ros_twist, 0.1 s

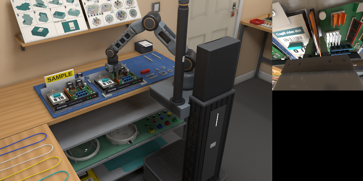R 437 301 922, 1 0 -100, -1 -100 0, 17. Base. Camera -1029 1065 1810, 72 -46 -52, -55 -83 -2

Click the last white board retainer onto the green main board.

twist: {linear: {x: 0.000, y: 0.000, z: 0.000}, angular: {x: 0.00, y: 0.00, z: 0.00}}
gripper: {position: 0.017}
cmd_vel: {linear: {x: 0.000, y: 0.000}, angular: {z: 0.00}}
